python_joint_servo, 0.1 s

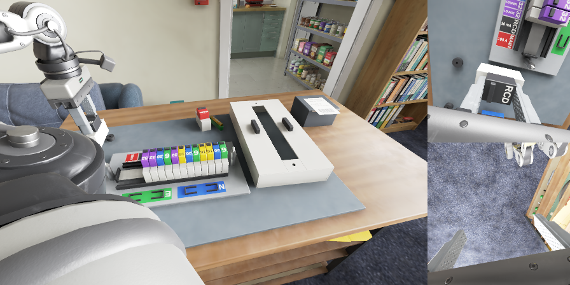R joints 10 121 17 112 -51 101 -152, 298 -358 300, 0 0 -100, 0 100 0, 110. L joints 72 137 -71 116 -76 90 -51, 123 553 150, 1 1 -100, -53 -85 -1, 42. Torso joints 379. Base. Head 49 40. Camera 96 64 412, 51 58 -64, 75 -66 0
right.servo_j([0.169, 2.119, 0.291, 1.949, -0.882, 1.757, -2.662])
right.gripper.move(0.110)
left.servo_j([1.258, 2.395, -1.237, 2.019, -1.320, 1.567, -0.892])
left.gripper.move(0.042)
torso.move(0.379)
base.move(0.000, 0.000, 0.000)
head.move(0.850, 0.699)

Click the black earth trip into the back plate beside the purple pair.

right.servo_j([0.170, 2.116, 0.289, 1.951, -0.884, 1.757, -2.661])
left.servo_j([1.253, 2.388, -1.182, 2.179, -1.288, 1.565, -0.719])
left.gripper.move(0.029)
head.move(0.848, 0.699)
